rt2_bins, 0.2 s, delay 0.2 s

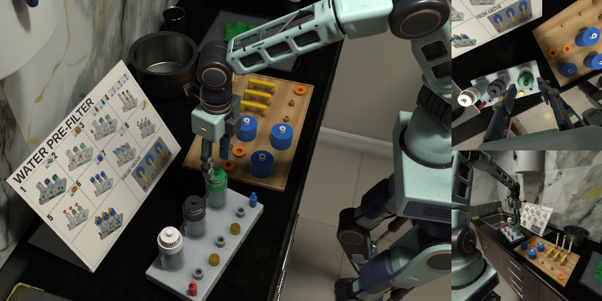R 517 154 190, 1 -1 -100, -39 -92 0, 54. Base. Camera 370 883 1082, 11 -65 -75, -98 -17 0

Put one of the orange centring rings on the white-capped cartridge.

0 123 92 115 130 128 78 160 128 128 128
